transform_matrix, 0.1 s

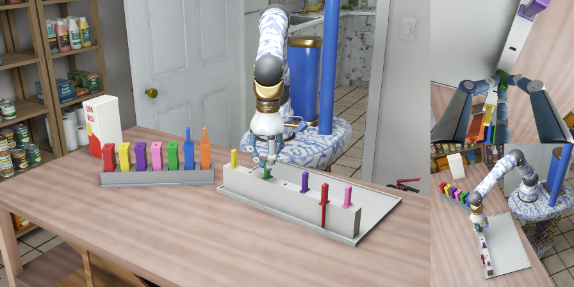R 515 232 1093, 0 -1 -100, 96 -29 0, 10, tips 0 -13 146, 13 7 146, -10 5 146. Base. Camera 1478 784 1611, -74 -55 -38, -59 81 -4
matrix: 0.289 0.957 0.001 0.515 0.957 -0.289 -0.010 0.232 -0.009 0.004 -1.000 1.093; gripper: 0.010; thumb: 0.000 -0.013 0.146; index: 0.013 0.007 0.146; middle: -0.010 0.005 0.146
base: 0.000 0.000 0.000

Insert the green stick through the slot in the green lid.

matrix: 0.289 0.957 0.001 0.515 0.957 -0.289 -0.010 0.232 -0.010 0.004 -1.000 1.097; gripper: 0.000; thumb: 0.000 -0.006 0.143; index: 0.002 0.000 0.141; middle: 0.001 0.000 0.140
